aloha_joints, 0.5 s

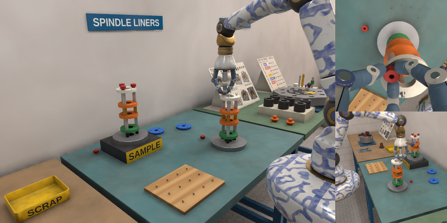R joints 16 21 4 88 -1 71 161, 520 -107 1058, 0 1 -100, -99 -11 0, 18, tips 0 -16 147, 17 4 147, -13 11 147. Torso joints 520. Base. Camera -78 755 1289, 71 -64 -29, -68 -73 -4
[0.283, 0.367, 0.066, 1.538, -0.018, 1.238, 2.817, 0.13, 0.000, -0.016, 0.147, 0.017, 0.004, 0.147, -0.013, 0.011, 0.147, 0.520, 0.000, 0.000, 0.000]

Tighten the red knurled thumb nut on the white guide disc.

[0.283, 0.364, 0.066, 1.540, -0.018, 1.240, 2.815, 0.23, 0.000, -0.023, 0.147, 0.022, 0.011, 0.147, -0.020, 0.013, 0.147, 0.520, 0.000, 0.000, 0.000]
